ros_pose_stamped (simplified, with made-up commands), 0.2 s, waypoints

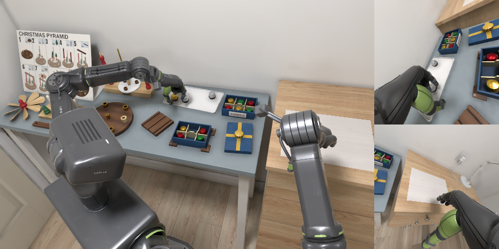R 475 -290 227, 0 0 -100, 100 0 0, 96, tips 15 -12 123, 21 106 124, 4 106 125, -13 107 122, -28 104 102. L 512 275 77, 2 -1 -100, -95 30 -2, 22, tips 15 -21 124, 15 -73 126, 6 -43 74, -10 -40 66, -21 -39 59. Base. Camera -12 -449 848, 42 55 -72, 71 -69 -11
right_pose: {position: {x: 0.4745, y: -0.2897, z: 0.2275}, orientation: {x: -0.707, y: -0.707, z: 0.000, w: 0.001}}
right_gripper: {position: 0.0960}
right_thumb: {thumb_x: 0.0149, thumb_y: -0.0120, thumb_z: 0.1231}
right_index: {index_x: 0.0211, index_y: 0.1056, index_z: 0.1242}
right_middle: {middle_x: 0.0039, middle_y: 0.1063, middle_z: 0.1253}
right_ring: {ring_x: -0.0126, ring_y: 0.1067, ring_z: 0.1216}
right_little: {little_x: -0.0281, little_y: 0.1044, little_z: 0.1022}
left_pose: {position: {x: 0.5115, y: 0.2748, z: 0.0769}, orientation: {x: -0.591, y: 0.806, z: -0.011, w: 0.003}}
left_gripper: {position: 0.0223}
left_thumb: {thumb_x: 0.0150, thumb_y: -0.0207, thumb_z: 0.1241}
left_index: {index_x: 0.0154, index_y: -0.0730, index_z: 0.1256}
left_middle: {middle_x: 0.0059, middle_y: -0.0431, middle_z: 0.0736}
left_ring: {ring_x: -0.0099, ring_y: -0.0404, ring_z: 0.0657}
left_little: {little_x: -0.0214, little_y: -0.0393, little_z: 0.0592}
base: {forward: 0.0000, left: 0.0000, turn_left: 0.000}

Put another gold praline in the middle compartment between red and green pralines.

right_pose: {position: {x: 0.4744, y: -0.2897, z: 0.2275}, orientation: {x: -0.707, y: -0.707, z: 0.000, w: 0.001}}
left_pose: {position: {x: 0.5380, y: 0.3176, z: 0.0755}, orientation: {x: -0.591, y: 0.807, z: -0.010, w: 0.005}}
left_gripper: {position: 0.0220}
left_thumb: {thumb_x: 0.0152, thumb_y: -0.0205, thumb_z: 0.1242}
left_index: {index_x: 0.0153, index_y: -0.0727, index_z: 0.1256}
left_middle: {middle_x: 0.0058, middle_y: -0.0431, middle_z: 0.0738}
left_ring: {ring_x: -0.0100, ring_y: -0.0399, ring_z: 0.0658}
left_little: {little_x: -0.0211, little_y: -0.0394, little_z: 0.0593}
base: {forward: -0.0001, left: 0.0001, turn_left: 0.000}
